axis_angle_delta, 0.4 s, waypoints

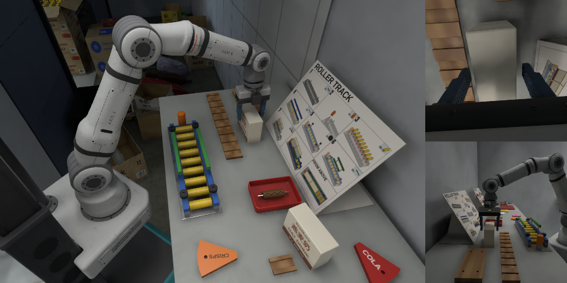R 558 -270 84, 1 0 -100, 73 -68 1, 74. Base. Camera -152 -588 683, 60 41 -69, 56 -83 -1

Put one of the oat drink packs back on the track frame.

position: 0.0 0.0 -0.9; rotation: -0.11 -0.17 -0.98 0.2
base: 0.0 0.0 0.0
